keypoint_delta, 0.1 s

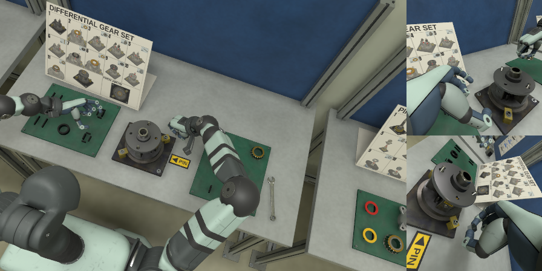R 44 1032 500, 0 100 0, -76 0 65, 4, tips 15 27 90, 15 49 91, 5 38 54, -8 36 48. L -238 995 520, 66 67 -35, -47 0 -88, 39, tips 12 -4 97, 13 -75 98, 6 -36 62, -8 -34 55. Base. Camera 2039, 12 89 43, 99 -13 0

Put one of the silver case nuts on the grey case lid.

R452494524497500505501500494t500503499i500496498m500500500r500500500 L500500500498500497502500505t501500501i500500500m500500500r500500500 B500500500
